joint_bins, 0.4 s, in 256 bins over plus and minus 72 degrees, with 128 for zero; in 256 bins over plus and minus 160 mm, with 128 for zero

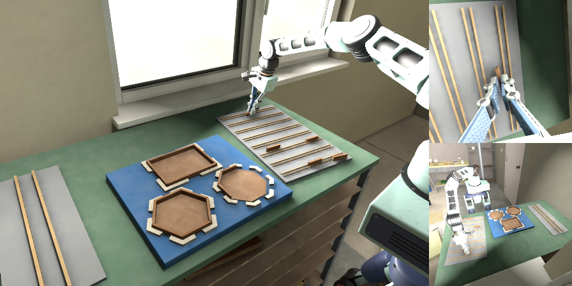R joints 35 79 41 45 -45 53 -89, 735 -246 44, 25 -3 -97, 96 -10 25, 5. Torso joints 414. Base. Camera -1 645 620, 61 -57 -55, -66 -75 4

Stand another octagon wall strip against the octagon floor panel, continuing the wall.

131 117 129 142 126 130 139 1 128 128 128 128
